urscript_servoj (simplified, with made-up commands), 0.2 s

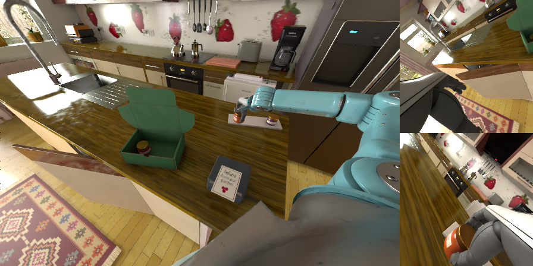R joints 83 87 -93 111 37 -57 74, 466 -511 129, 18 -11 -98, 84 -49 21, 50, tips 15 13 125, 22 78 125, 4 78 125. L joints 19 80 21 120 82 -95 26, 371 429 305, 0 0 -100, -100 0 0, 96, tips 15 12 123, 21 -106 124, 4 -106 125. Torso joints 474. Base. Head -32 43. Camera 96 -44 522, 63 -39 -68, -52 -85 0
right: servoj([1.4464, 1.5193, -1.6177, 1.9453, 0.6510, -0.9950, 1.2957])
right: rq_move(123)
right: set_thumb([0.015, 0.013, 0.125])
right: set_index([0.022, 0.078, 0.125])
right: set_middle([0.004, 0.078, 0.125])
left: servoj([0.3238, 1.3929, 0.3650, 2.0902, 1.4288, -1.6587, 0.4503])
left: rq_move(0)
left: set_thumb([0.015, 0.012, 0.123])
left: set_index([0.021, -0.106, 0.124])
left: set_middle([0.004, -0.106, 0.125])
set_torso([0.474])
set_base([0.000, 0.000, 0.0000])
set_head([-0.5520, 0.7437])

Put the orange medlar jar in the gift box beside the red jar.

right: servoj([1.4340, 1.4655, -1.5938, 2.0901, 0.6054, -1.1604, 1.4155])
right: rq_move(163)
right: set_thumb([0.017, 0.032, 0.122])
right: set_index([0.020, 0.067, 0.123])
right: set_middle([0.005, 0.071, 0.123])
left: servoj([0.3231, 1.3910, 0.3668, 2.0901, 1.4280, -1.6599, 0.4493])
set_base([0.000, 0.000, -0.0001])
